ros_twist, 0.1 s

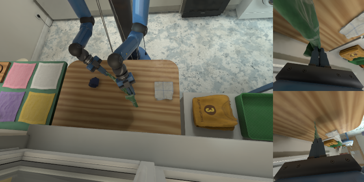R 465 -40 316, 32 63 -71, -89 46 0, 2. L 600 150 335, 47 29 -83, -46 89 6, 8. Base. Camera 812 276 1028, -31 -14 -94, -8 99 -12

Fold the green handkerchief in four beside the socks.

right_twist: {linear: {x: 0.047, y: -0.037, z: -0.082}, angular: {x: -0.14, y: 0.05, z: 0.11}}
right_gripper: {position: 0.005}
left_twist: {linear: {x: 0.062, y: -0.058, z: -0.107}, angular: {x: -0.12, y: -0.01, z: -0.04}}
left_gripper: {position: 0.005}
cmd_vel: {linear: {x: 0.000, y: 0.000}, angular: {z: 0.00}}
